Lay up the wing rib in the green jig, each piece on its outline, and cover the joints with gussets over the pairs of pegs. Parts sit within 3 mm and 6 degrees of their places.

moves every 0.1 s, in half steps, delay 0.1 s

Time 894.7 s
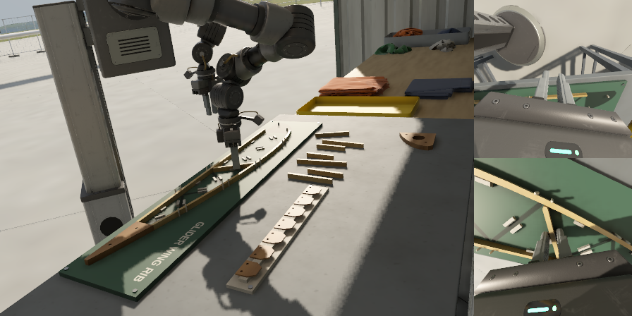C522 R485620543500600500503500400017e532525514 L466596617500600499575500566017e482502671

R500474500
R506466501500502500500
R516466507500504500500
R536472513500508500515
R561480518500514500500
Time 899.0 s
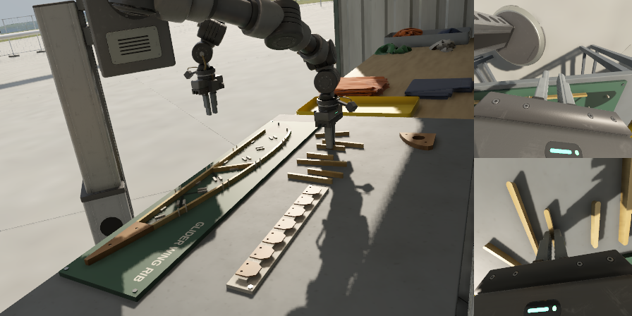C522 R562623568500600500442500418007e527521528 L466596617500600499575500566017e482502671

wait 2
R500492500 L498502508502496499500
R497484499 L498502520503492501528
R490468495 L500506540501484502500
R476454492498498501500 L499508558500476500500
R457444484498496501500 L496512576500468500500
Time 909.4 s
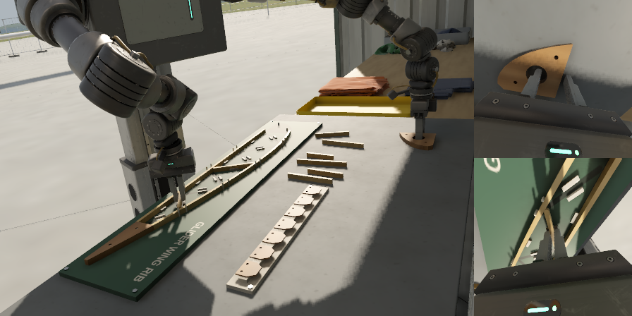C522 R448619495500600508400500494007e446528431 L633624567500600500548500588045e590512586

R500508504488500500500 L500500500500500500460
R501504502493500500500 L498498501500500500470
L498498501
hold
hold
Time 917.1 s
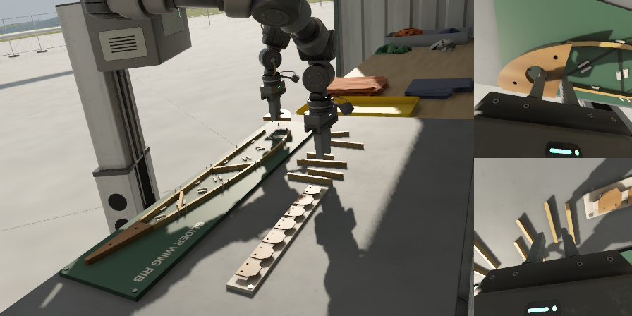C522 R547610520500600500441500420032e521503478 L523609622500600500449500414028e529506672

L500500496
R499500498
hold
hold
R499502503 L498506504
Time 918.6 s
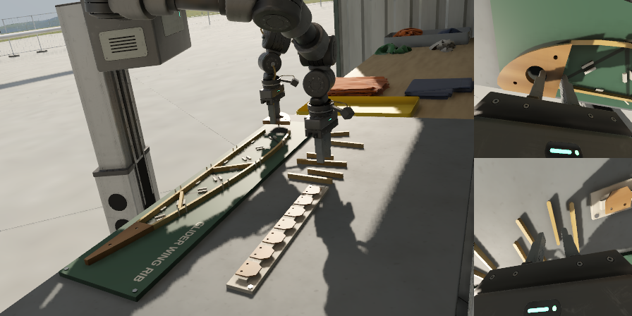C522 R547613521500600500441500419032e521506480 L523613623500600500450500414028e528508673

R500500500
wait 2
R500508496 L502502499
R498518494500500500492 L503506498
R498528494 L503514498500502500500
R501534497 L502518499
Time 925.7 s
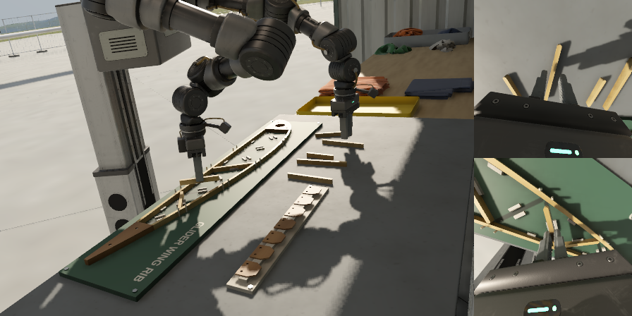C522 R461613511494600499514500401007e513529476 L576618570500600499440499420024e534516603

R506516501 L500518500
R510512501 L500510500
R507510503501500497500 L501504502
R503512501500500496500 L500502500500500500476
R499512498501500490500 L500500500
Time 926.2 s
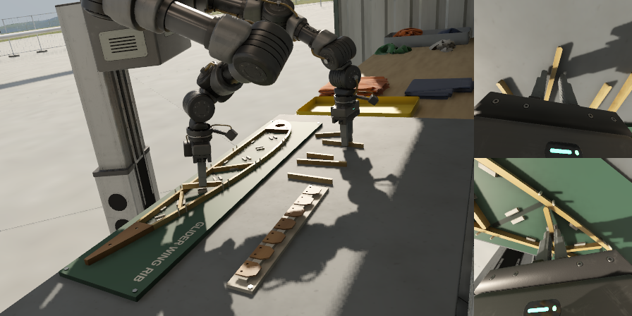C522 R462617511489599499514501401007e510530469 L576623570500600499439499420024e531520600

R496512498501500487500
R496510498501500487500
R497508499503500489500
R498504501500500493500
hold
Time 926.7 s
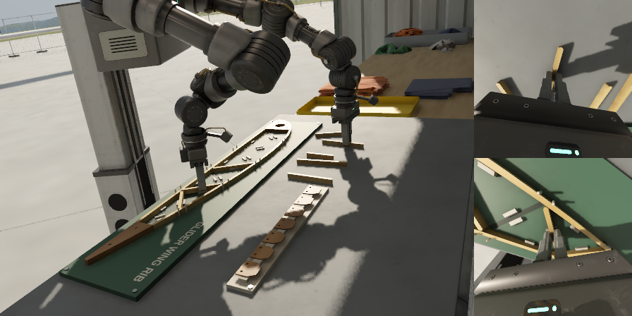C522 R461620511499600500514500401007e508534471 L576623570500600499440499420007e531520600

hold
hold
R500500500500500500510
hold
hold
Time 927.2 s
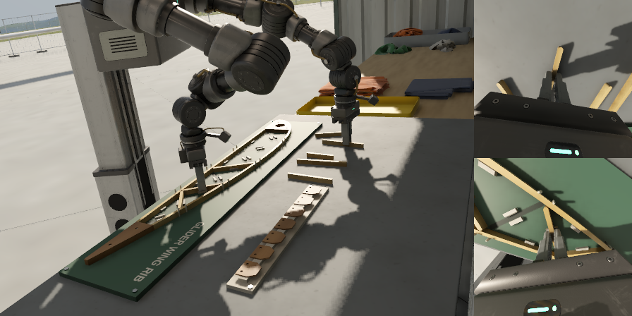C522 R461620511500600500514500401007e509535473 L576623570500600499440499420007e531520600

hold
hold
hold
R499496498 L500494500
R499492498 L500488500
R500484500 L495476503502498499500
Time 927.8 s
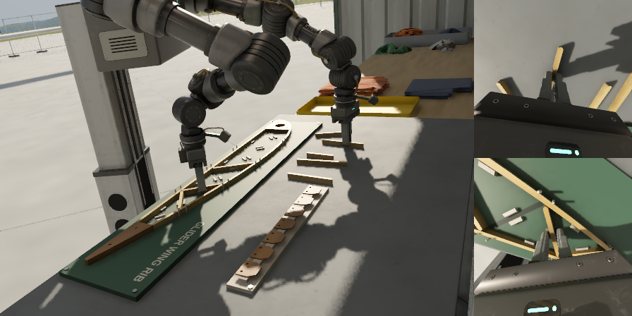C522 R461620511500600500514500401017e509535473 L576622570500600499440499420007e531520600

R501474502 L486462504503496501500
R506466501500502500500 L467452507501488502500
R515466502500504500500 L446448508498482501500
R536472501500510500515 L425454512498474501500
R560480502500516500500 L411468516500470500500
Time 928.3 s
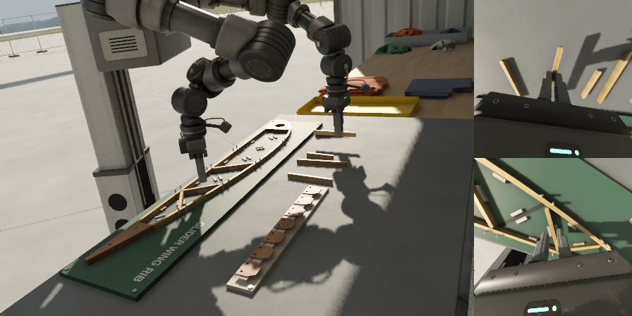C522 R463613511500600500512500401017e513530478 L568612572500600500447500415007e537511612

R584488502500524500500 L404484516501466502500
R600496501500528500500 L400494514501466502500
R610498502500530500500e496446446 L400500514501466502500e497514540
R613500502500530500500e499452461 L399500516501466502500e496516531
R612498505500530500500e500460474 L400502518499466503500e495520527
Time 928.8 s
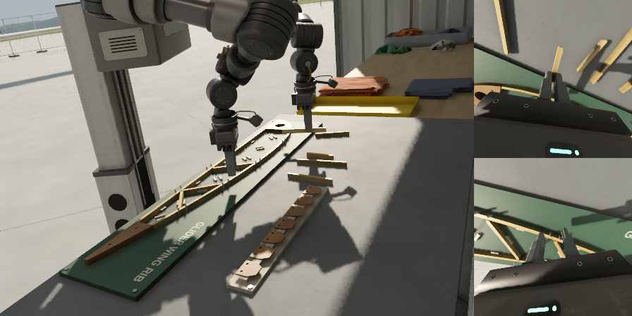C522 R487611511500600500490500401032e514516464 L544609575501600500474500403007e539511628

R611500503500530500500e502470485 L401500515498466501500e494520520
R611498503502532499500e503474493 L401500515500464500500e498506504
R611500503502532499500e507480503 L401504515501464502500e497506492
R613502502500530500500 L408508515501468502500
R611502503500530500500 L425510512501474502500e494520487
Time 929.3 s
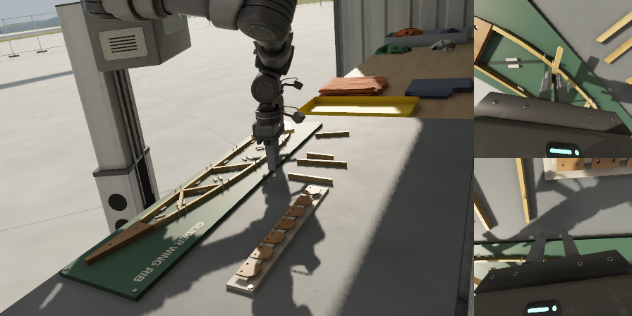C522 R515611512499600500463500407032e514508461 L519609580500600500504500400007e538514632

R602504504499528498500 L446510508500480500500e498508482
R585510503499524498500 L465508505500488500500e501498483
R562512501499516498500 L479506504500494500500e501496487
R539508499502510499500 L491506501
R522504501502506499500
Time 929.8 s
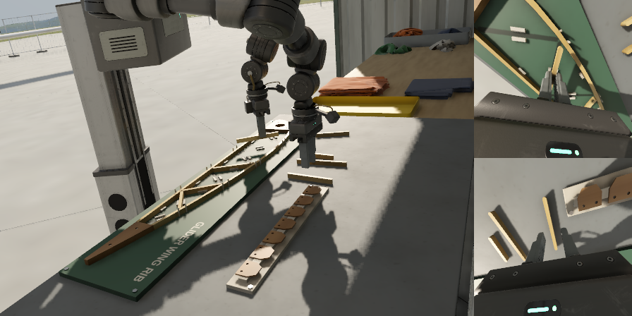C522 R536613513499600500445499416032e517508467 L508611581500600500517500401007e537517628

R507504500 L500502500
L500502500
R500502500499500498500
hold
hold
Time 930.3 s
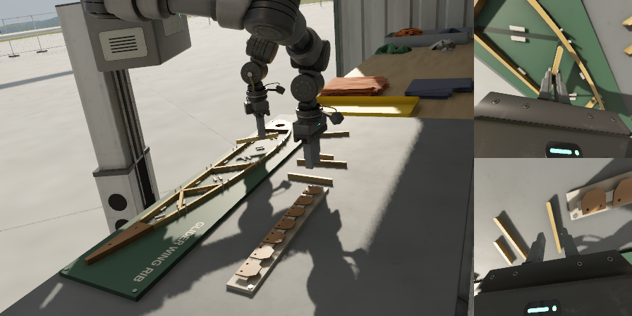C522 R538613513500600500444500417032e517509467 L508612581500600500517500401007e537517628

hold
R501508497 L502508499500498507500
R502518496500500500492 L502516499499498513500
R502528496 L502520499497500514500
R501534497 L503520501496500509500
R499532498 L506516501
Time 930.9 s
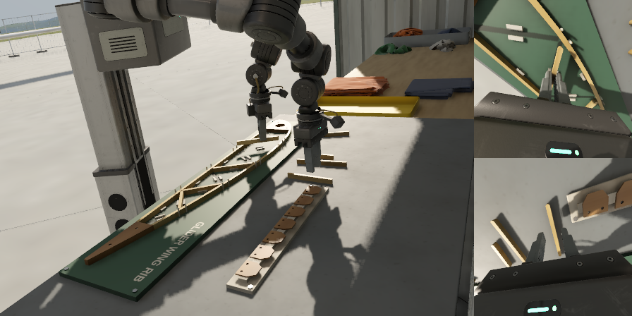C522 R539617512500600500444500417027e517511468 L508615581494600499517500401007e537519631

R498528501 L508512502
R500518500 L507510500
R500510500 L503512501501500497500
R500504500 L497512499502500492500
R500502500500500500476 L496510498503502489500
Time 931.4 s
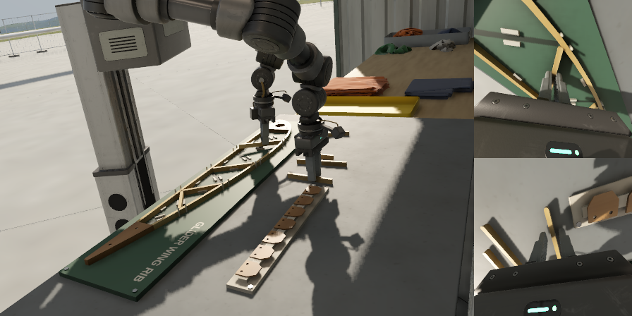C522 R539623512500600500444500417024e516515469 L510618581492600498518500402007e536521633

R500500500 L496508498503502489500
L497506499502500492500
hold
hold
hold
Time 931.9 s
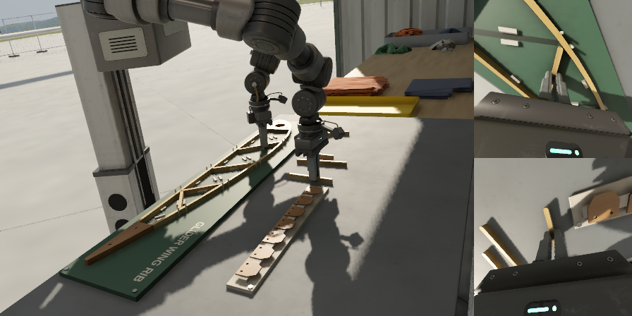C522 R539623512500600500444500417007e516516470 L509620581500600500517500401007e535523629

hold
hold
L500500500500500500510
hold
hold
hold
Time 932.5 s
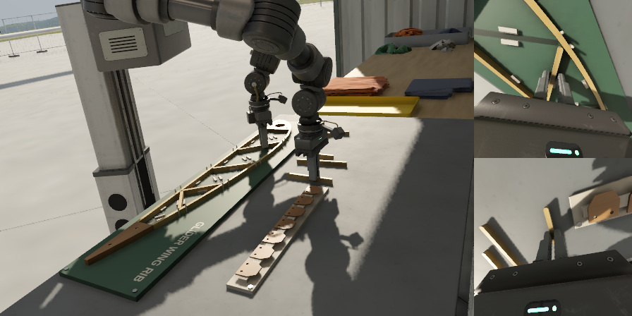C522 R539623512500600500444500417007e516516470 L509620581500600500517500401017e535523629

R500496500 L500498500
R500488500 L500494500
R496474505500502500500 L500484500
R490460511500504500500 L500472500
R475450525500508500500 L506466501
R458448543500514500500e510472508 L515466505500502500500
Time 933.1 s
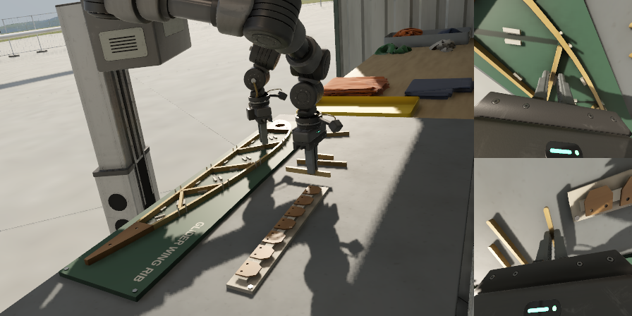C522 R537617514500600500442500418007e516513468 L509616581500600500517500401017e536521629

R442456558498522501500 L534472512500506500515
R433470570498526501500 L557480519500510500500
R426484577499526503500 L579490524500512500500
R424494579501528502500 L594496528500514500500
R424498579500528500500 L602498530500516500500e505468537
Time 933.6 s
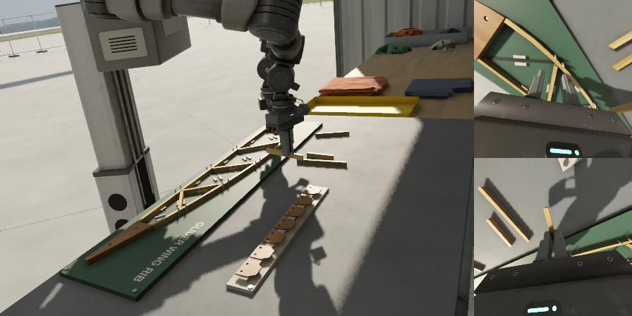C522 R522609530500600500427500431007e519511475 L522611585500600500510500401032e538514635

R423502577500528500500e509522577 L605500531500518500500e504468528
R422502580500528500500e512504594 L605500528500518500500
R422502580501528502500e507504597 L605500531500516500500
R432506571500526500500e500514590 L605500531500516500500
R442510558500522500500e496510580 L605502531499516498500
